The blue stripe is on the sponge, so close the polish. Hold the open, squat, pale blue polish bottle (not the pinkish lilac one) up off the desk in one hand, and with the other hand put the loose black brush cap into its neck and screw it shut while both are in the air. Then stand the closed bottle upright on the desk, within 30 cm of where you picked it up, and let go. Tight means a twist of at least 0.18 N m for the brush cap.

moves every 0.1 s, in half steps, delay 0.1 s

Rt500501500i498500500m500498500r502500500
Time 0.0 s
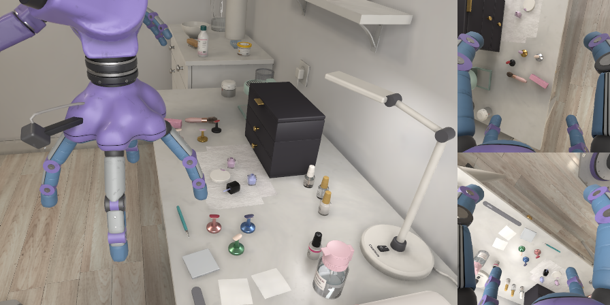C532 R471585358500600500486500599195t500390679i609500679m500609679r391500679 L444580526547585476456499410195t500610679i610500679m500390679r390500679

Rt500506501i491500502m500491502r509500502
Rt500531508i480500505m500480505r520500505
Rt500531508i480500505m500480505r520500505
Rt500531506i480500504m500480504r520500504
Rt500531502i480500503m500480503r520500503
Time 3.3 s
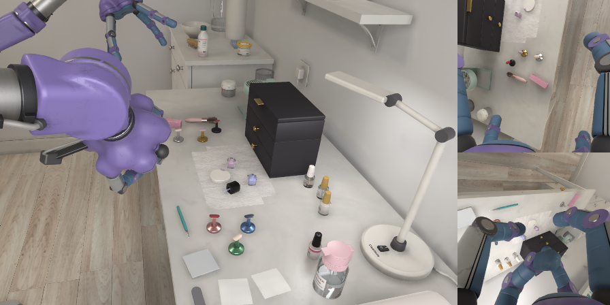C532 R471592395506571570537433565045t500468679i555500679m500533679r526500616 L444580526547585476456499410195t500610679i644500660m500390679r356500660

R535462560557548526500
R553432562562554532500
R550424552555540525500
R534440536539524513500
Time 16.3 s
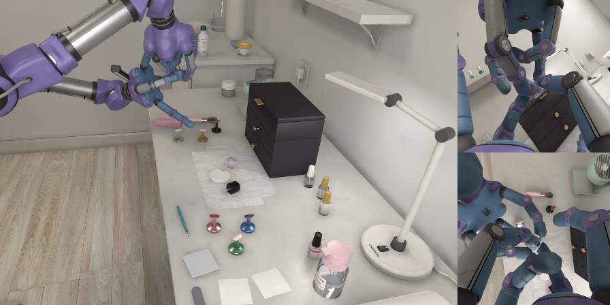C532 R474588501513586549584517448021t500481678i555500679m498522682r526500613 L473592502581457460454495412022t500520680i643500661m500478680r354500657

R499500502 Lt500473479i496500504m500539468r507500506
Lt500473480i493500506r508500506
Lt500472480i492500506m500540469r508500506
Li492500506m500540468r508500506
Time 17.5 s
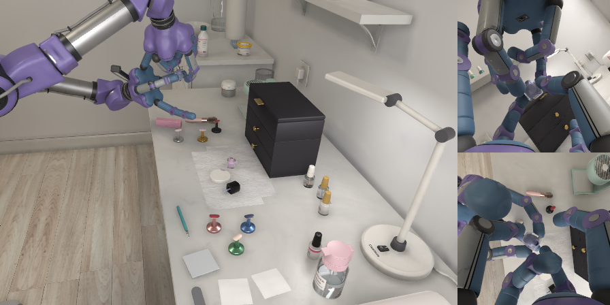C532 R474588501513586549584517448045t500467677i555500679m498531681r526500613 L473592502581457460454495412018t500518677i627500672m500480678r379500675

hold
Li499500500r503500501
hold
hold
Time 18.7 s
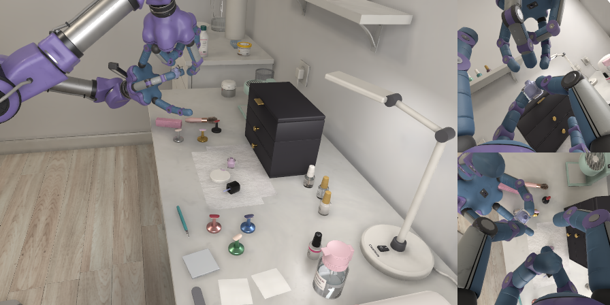C532 R478580487515587547582515446045t500468679i555500679m500532679r526500613 L471590501578455456448494415018t500518677i617500676m500480678r385500677

R558582430491516499500 L482488496497512498500
R559584433489516498500 L483486497495512497500
R556586434489516498500 L483486497496512495500
R555586435490518496500 L483486497498512496500
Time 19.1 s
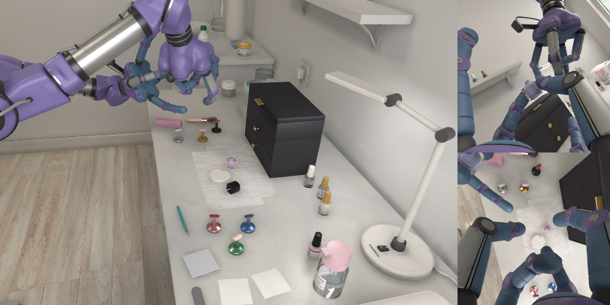C532 R491595472519590539576511436045t500468679i555500679m500532679r526500613 L467587500574453451441492419018t500518677i617500676m500480678r385500677

R556586434490518496500 L483488497497512498500
R556586434490518496500 L486490496497512498500
R557588436492518495500 L488490497498510496500
R554584437492516495500 L490492496
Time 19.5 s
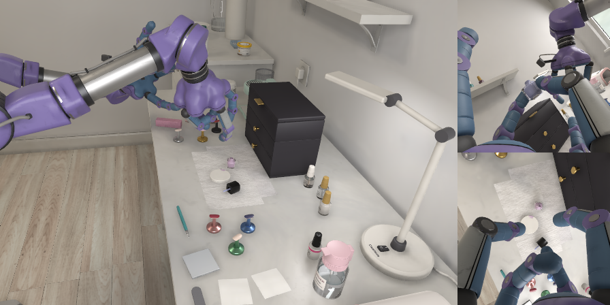C532 R503613457525592530568506427045t500468679i555500679m500532679r526500613 L464584499568451446435491425018t500518677i617500676m500480678r385500677

R543568447493514496500 L492496497498504499500
R531548465496510495500 L497498498498504499500
R515526483
hold
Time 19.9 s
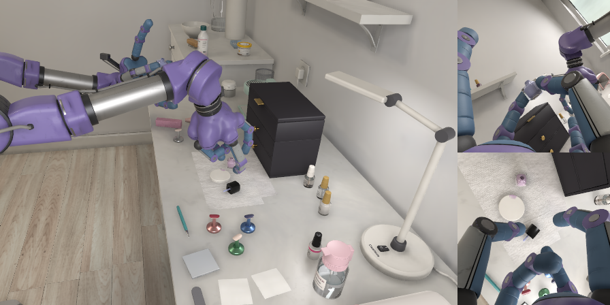C532 R513628446529593523560501420045t500468679i555500679m500532679r526500613 L462583499566449444432491427018t500518677i617500676m500480678r385500677

R500500500498500499500
hold
hold
hold
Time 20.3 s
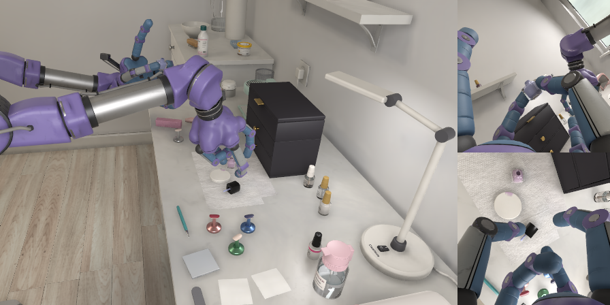C532 R513629446530593522560500420045t500468679i555500679m500532679r526500613 L462583499565449444432491428018t500518677i617500676m500480678r385500677

hold
hold
hold
Lt500474482i508500495r492500495
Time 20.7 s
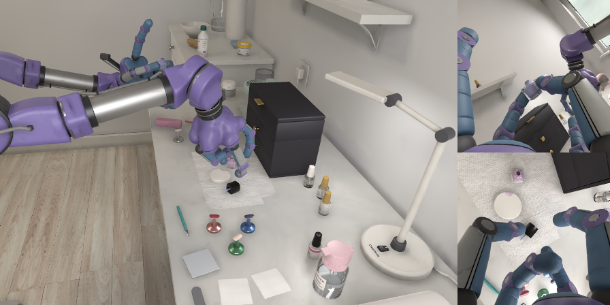C532 R513629446530593522560500420045t500468679i555500679m500532679r526500613 L462583499565449444432492428018t500518677i617500676m500480678r385500677

Li511500493r488500493
Li512500493r487500492
Li512500492r486500491
Li512500491r487500491
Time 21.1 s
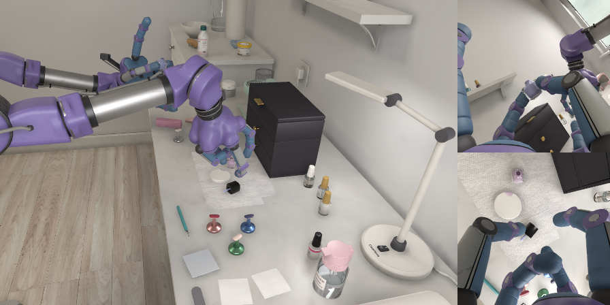C532 R513629446530593522560500420045t500468679i555500679m500532679r526500613 L462583499565449444432492428018t500518677i626500671m500480678r375500671

Li511500492r488500491
Li508500494
hold
hold
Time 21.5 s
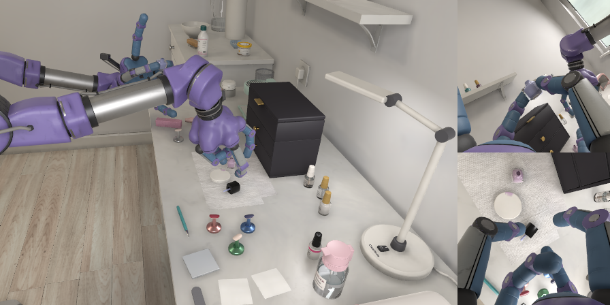C532 R513629446530593522560500420045t500468679i555500679m500532679r526500613 L462583499565449444432492428018t500518677i639500662m500480678r361500662

R503510499
R507524500
R509542501500502500500
R511552502
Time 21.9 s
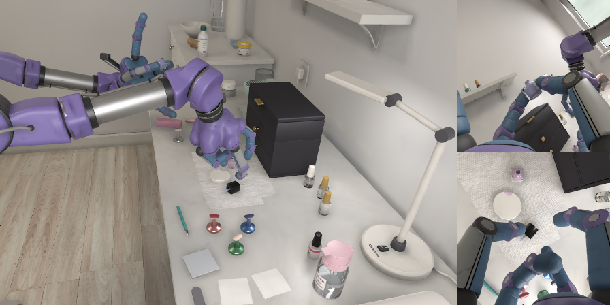C532 R514631446530593522560500420045t500468679i555500679m500532679r526500613 L462583499565449444432492428018t500518677i640500661m500480678r361500661

R511550502
R508540503
R503530502
R503522502
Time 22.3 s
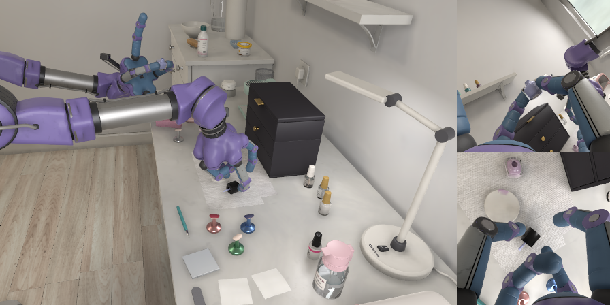C532 R516642446530593522559500419045t500468679i555500679m500532679r526500613 L462583499565449444432492428018t500518677i640500661m500480678r361500661

R503514502
R502510501
hold
hold
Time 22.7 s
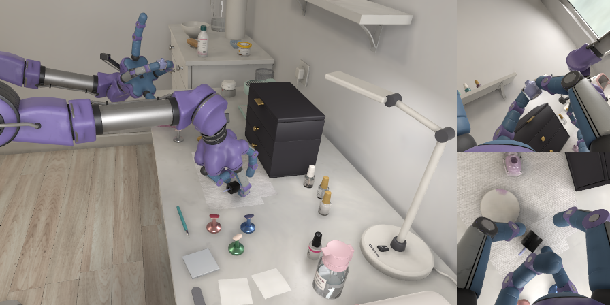C532 R516645446530593522559500419045t500468679i555500679m500532679r526500613 L462583499565449444432492428018t500518677i640500661m500480678r361500661

hold
Rt500512500m500492500
hold
Rm500492500
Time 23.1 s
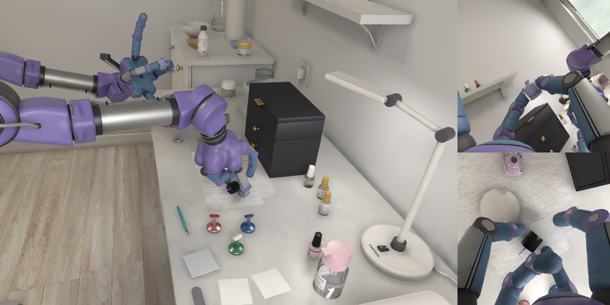C532 R516645446530593522559500419042t500470679i555500679m500531680r526500613 L462583499565449444432492428018t500518677i640500661m500480678r361500661

Rm500492500
Rm500492499
Rt500501500
Rt500502499m500491497
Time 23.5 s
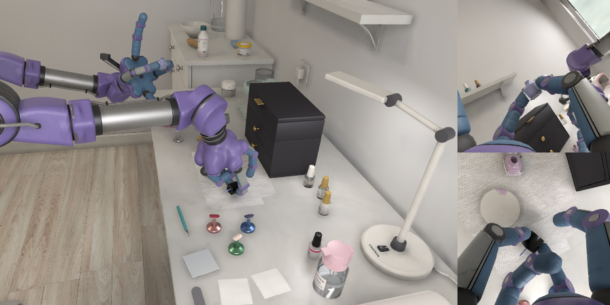C532 R516645446530593522559500419023t500479679i555500679m500522680r526500613 L462583499565449444432492428018t500518677i640500661m500480678r361500661

Rt500504498m501488496
Rt500506497
Rt500508496m501487495
Rt500511495m500487494
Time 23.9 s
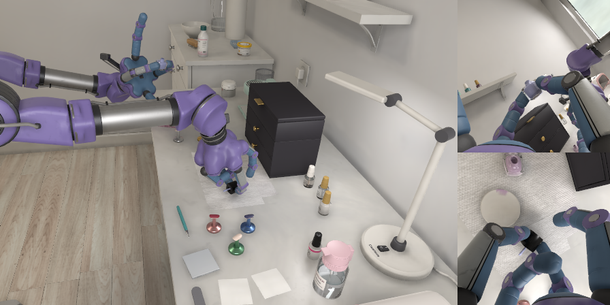C532 R516645446530593522559500419021t500478680i555500679m500518680r526500613 L462583499565449444432492428018t500518677i640500661m500480678r361500661

Rt500513494m499487493
hold
hold
hold
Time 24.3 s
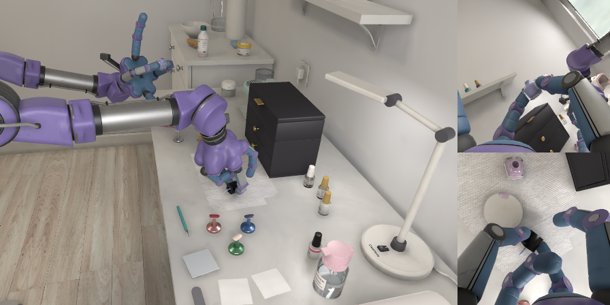C532 R516645446530593522559500419020t500479680i555500679m500519681r526500613 L462583499565449444432492428018t500518677i640500661m500480678r361500661

hold
R500494500
R499482497
R499462497
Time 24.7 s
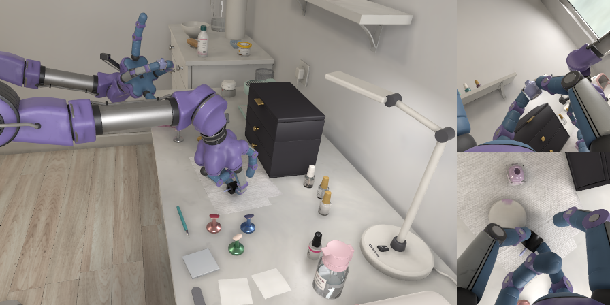C532 R516645446530593522559500419020t500480679i555500679m500519681r526500613 L462583499565449444432492428018t500518677i640500661m500480678r361500661

R497440498502500501500
R489416503507496500500
R479402508514490500500 L499500502499500502500
R467408519529482499500
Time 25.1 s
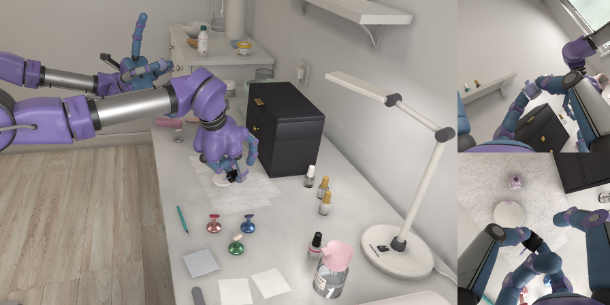C532 R515633446530592524560501420020t500480679i555500679m500520681r526500613 L462583499565449444432492428018t500518677i640500661m500480678r361500661

R458420530540474499500 L499502502
R453434534549468498500 L500502500500502500500
R452440538552468497500
R453444541553470495500 L499500502499502502500
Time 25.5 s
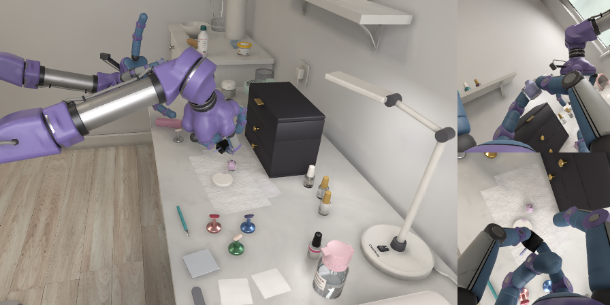C532 R507615452526582551573519434020t500480679i555500679m500520681r526500613 L462583499565449444431491428018t500518677i640500661m500480678r361500661

R453444541554470494500
R453444541554472494500 L501502503
R454444540555472492500 L501502503
R455446542553474491500 L499500502501500503500
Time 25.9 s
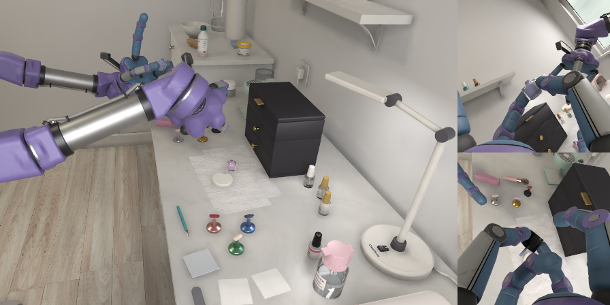C532 R496602462515556581585534460020t500480679i555500679m500520681r526500613 L462584499565449444431490429018t500518677i640500661m500480678r361500661

R455446542554476489500 L499500502
R455446542556478490500
R455446542557478488500 L499502502500502500500
R453446544557480488500 L499502502
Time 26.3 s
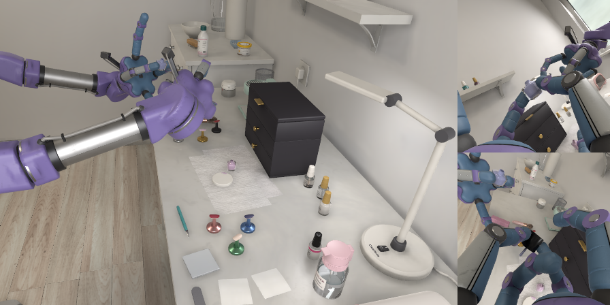C532 R486589471502521598592537490020t500480679i555500679m500520681r526500613 L462584500566450443431489429018t500518677i640500661m500480678r361500661

R454446547557482488500 L499502502499502502500
R454446547557482488500 L499500502
R456448548554484489500
R459456554549488490500
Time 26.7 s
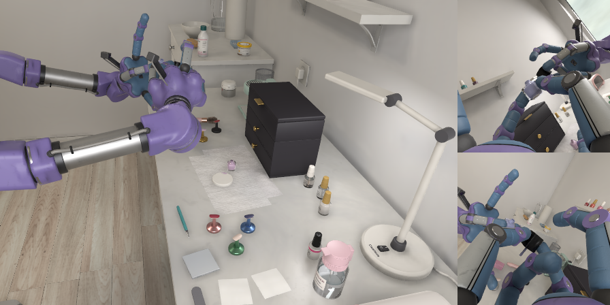C532 R475576481488482598595527516020t500480679i555500679m500520681r526500613 L462584500565451443430488430018t500518677i640500661m500480678r361500661

R462466561540490492500 L499502502
R471482557524494496500
R485496547
R493504531
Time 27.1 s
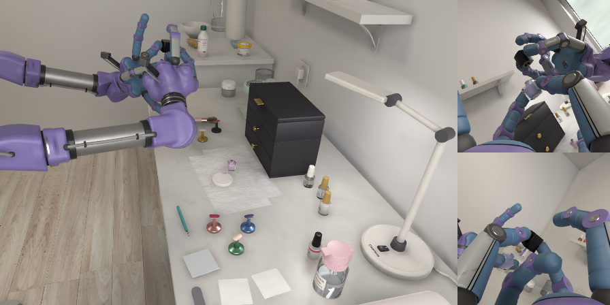C532 R467568492480456588594516529020t500480679i555500679m500520681r526500613 L461584500565451443430488430018t500518677i640500661m500480678r361500661

R496504521
hold
hold
hold
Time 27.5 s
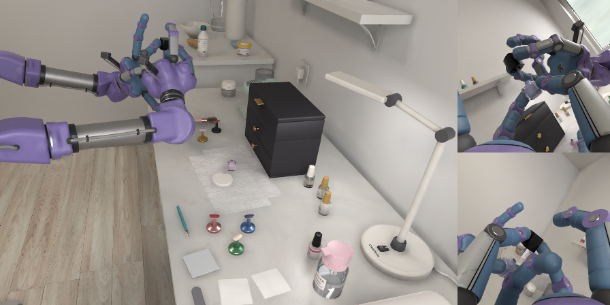C532 R466569497480456587594516529020t500480679i555500679m500520681r526500613 L461584500565451443430488430018t500518677i640500661m500480678r361500661

hold
R500502500 L500500500499500502500
R498506499501500503500
R497508498
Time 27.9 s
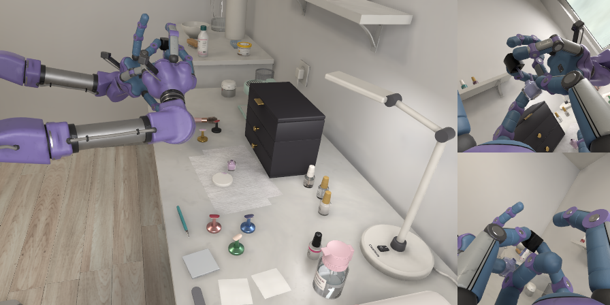C532 R466569497480456588594516529020t500480679i555500679m500520681r526500613 L461584500566451443430488430018t500518677i640500661m500480678r361500661

R497510498502500504500
R497510498502500504500
R497510501
R497508501
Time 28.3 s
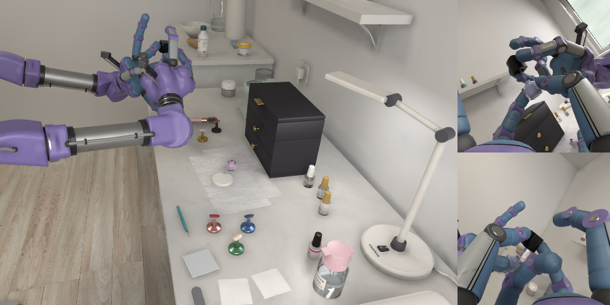C532 R466571497481454587594518529020t500480679i555500679m500520681r526500613 L461584500566451443430487430018t500518677i640500661m500480678r361500661

R499510502
R497512501
R497510501
R497512501
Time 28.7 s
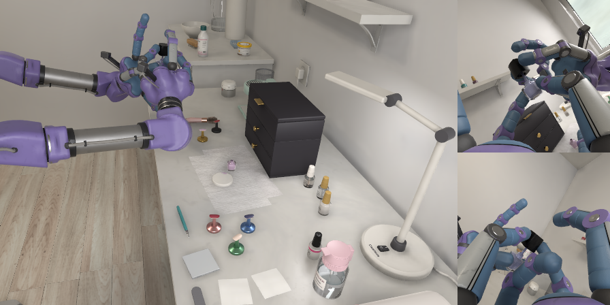C532 R465573497482454587594518529020t500480679i555500679m500520681r526500613 L461584500566451443430488430018t500518677i640500661m500480678r361500661

R500512500
R500512500
R497510501
R497512501
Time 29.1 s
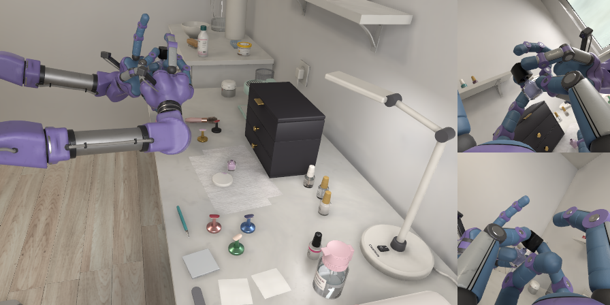C532 R465575497482454587594518529020t500480679i555500679m500520681r526500613 L461584500566451443430488430018t500518677i640500661m500480678r361500661

R497512501
R499508502
R499504502
hold
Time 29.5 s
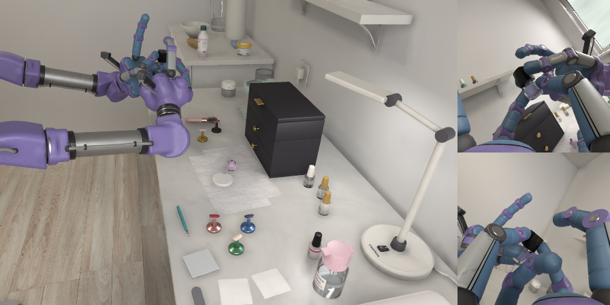C532 R464577497482454587594518529020t500480679i555500679m500520681r526500613 L461584500566451443430487430018t500518677i640500661m500480678r361500661

hold
hold
hold
hold
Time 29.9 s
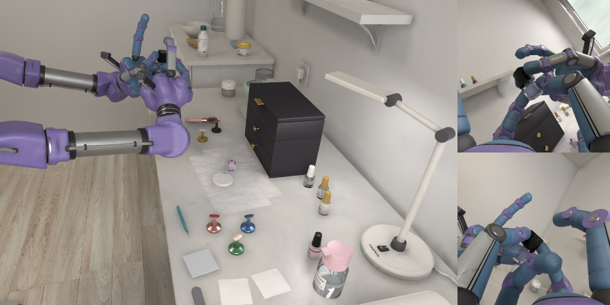C532 R464578497482454587594518529020t500480680i555500679m499520681r526500613 L461584500566451443430488430018t500518677i640500661m500480678r361500661

hold
hold
Rt500490500m500508500
Rt500489498
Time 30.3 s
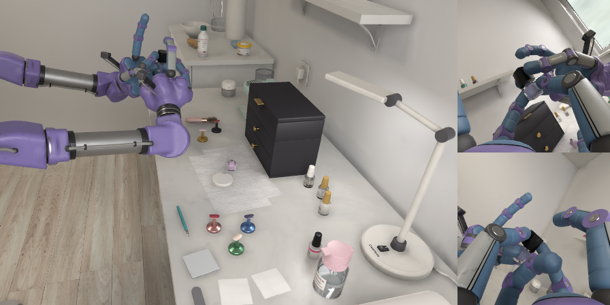C532 R464578497482454587594518529020t500480680i555500679m499520681r526500613 L461584500566451443430488430018t500518677i640500661m500480678r361500661

Rt500489498m500508500
Rt500486499m500508500
Rt500493501m500508500
Rt500497501m500507499
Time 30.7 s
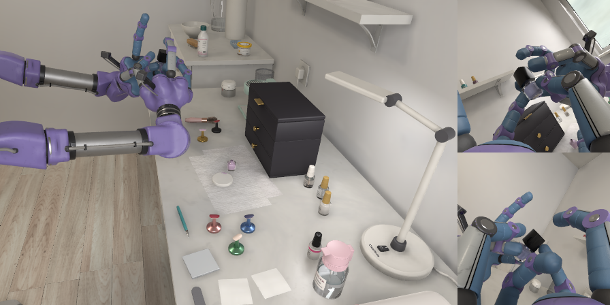C532 R464578497482454587594518529041t500467678i555500679m499528680r526500613 L461584500566451443430488430018t500518677i640500661m500480678r361500661

Rt500502501 L500500500
Rm501502499
hold
Rt500501500
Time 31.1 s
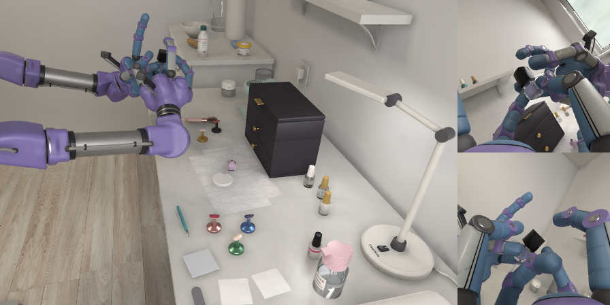C532 R464578497482454587594518529050t500464679i555500679m499534679r526500613 L461584500566451443430488430018t500518677i640500661m500480678r361500661

Rm500501500
hold
R501500498
R501504494
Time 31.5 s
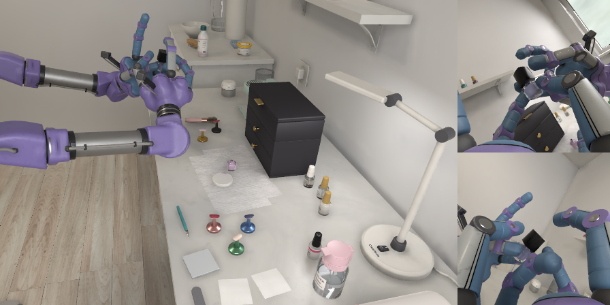C532 R464578497482454587594518529050t500465679i555500679m500535679r526500613 L461584500566451443430488430018t500518677i640500661m500480678r361500661

R502508485
R505514473
R508514460496500495500
R509504459479500484500
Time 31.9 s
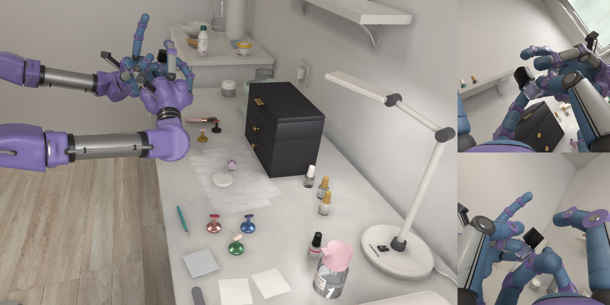C532 R465579494482454587594518529050t500465679i555500679m500535679r526500613 L461584500566451443430488430018t500518677i640500661m500480678r361500661

R511486464463500469500 L500500500501502498500
R509472478461502449500 L498498503503502499500
R505472492470506434500 L500496507503502499500
R502474501484506424500 L497496508504504500500
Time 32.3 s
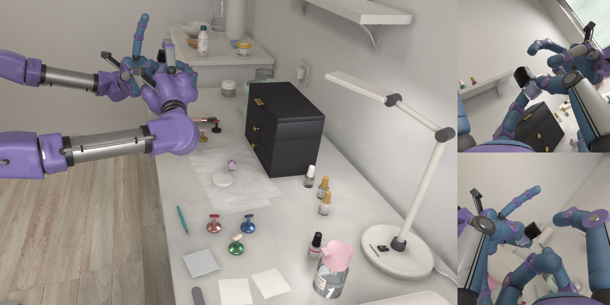C532 R467579487475478594596503526050t500465679i555500679m500535679r526500613 L461584500565451442429488430018t500518677i640500661m500480678r361500661

R501480503493504420500 L497494508
R502482504496498420500 L497494508503502502500
R501482503496496424500 L497494508503502502500
R501484503497496437500
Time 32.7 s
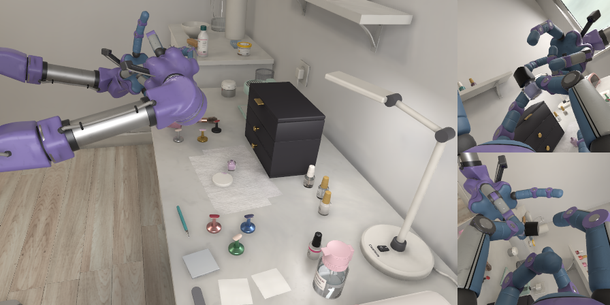C532 R467575488472501596584451525050t500465679i555500679m500535679r526500613 L461583502564453439428490432018t500518677i640500661m500480678r361500661

R501490503499496457500 L501498503500502500500
R499496502499496478500 L500498500500502500500
hold
hold
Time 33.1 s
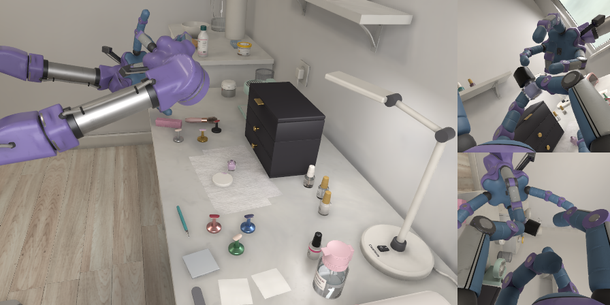C532 R467573488472512595562426528050t500465679i555500679m500535679r526500613 L461583503564454438427490432018t500518677i640500661m500480678r361500661

R502500501500500500500
hold
L500500500
R500498500499500497500t500502500i494500500m500498499r486500530
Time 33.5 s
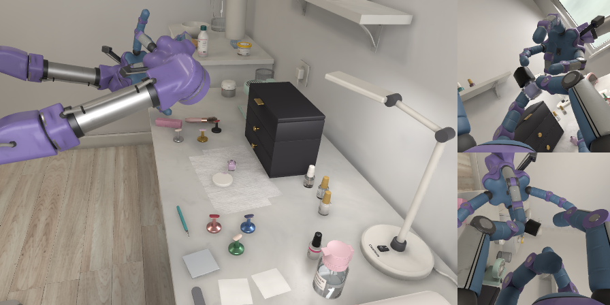C532 R467573488471512595561426528050t500465679i555500679m500535679r526500613 L461582503563454438427490432018t500518677i640500661m500480678r361500661

R499494502499498483500i488500500r442500565
R499490502499494464500i488500500m500498500
R500486504499486441500i488500500 L501498503
R499482506497480422500i488500500r479500510 L500498504502500501500
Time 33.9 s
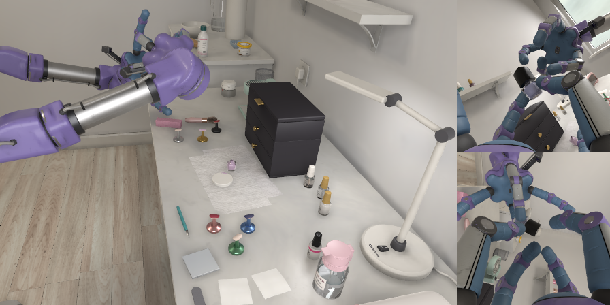C532 R467572488471516594551419529047t500467679i546500679m500533679r488500669 L461583503563454438427490432018t500518677i640500661m500480678r361500661

R499480509497474415500t500502499i498500499m500497499r496500502 L500498504
R498480511498470416500t500506497i494500497m500490496r507500497 L498498503503502499500
R500482512499466419500t500501500i499500499m500499499r499500500 L499496506503502499500
R498482511498462421500t500498501i495500501m500502501r497500501 L497494508503502502500
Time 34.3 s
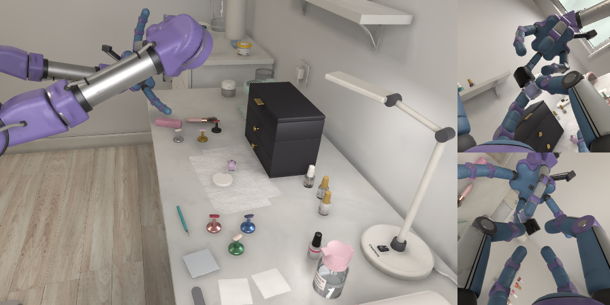C532 R467569490470534589491406534041t500469678i538500678m500530678r470500678 L460582503563455437427491433018t500518677i640500661m500480678r361500661

R498480511498458421500 L497496508503502502500
R499482513498456423500 L497494508503504502500
R499484513496452427500 L497494508
R498484515497448430500m500501500 L499494506503502499500
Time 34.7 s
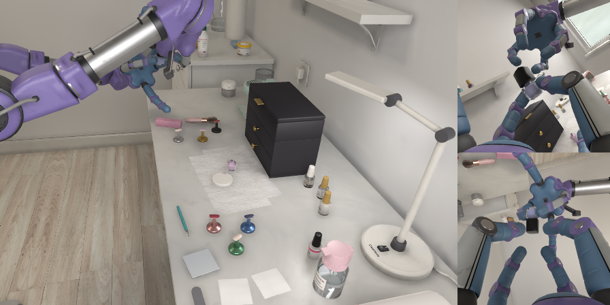C532 R467566492470553580433429522044t500468679i534500679m500532679r468500679 L460581505563457435425491434018t500518677i640500661m500480678r361500661

R498482515496444431500 L499496506504502500500
R497484517497440434500 L500494507503504502500
R497484517497436437500 L499496506503504502500
R498486518497434441500 L499496506
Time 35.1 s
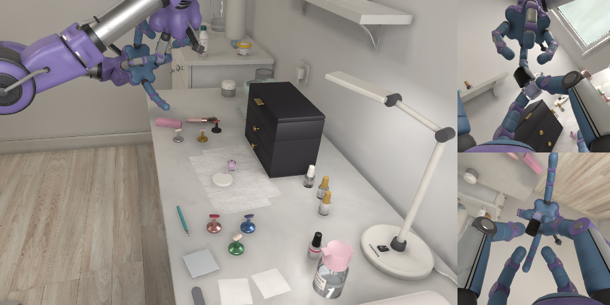C532 R466563495471569566405472488045t500468679i533500679m500532679r467500679 L460580506562459433424492435018t500518677i640500661m500480678r361500661

R498486518497432444500 L499496506502502501500
R497486517495430447500 L499496506502502501500
R497488517495426452500 L500496504
R494488520495424455500 L498500503503502499500
